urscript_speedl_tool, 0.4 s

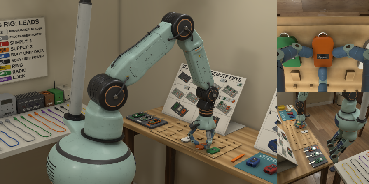R 307 766 1652, 0 100 0, -21 0 98, 40, tips 0 -28 133, 24 14 133, -24 14 133. Base. Camera 770, 0 30 95, 100 -2 0

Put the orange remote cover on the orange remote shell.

speedl(in_tool([0.004, 0.008, -0.022, 0.00, 0.00, 0.00]), a=5)
rq_move(211)
set_thumb([0.000, 0.004, -0.002])
set_index([-0.006, -0.002, -0.004])
set_middle([0.004, -0.003, -0.002])
set_base([0.000, 0.000, 0.000])
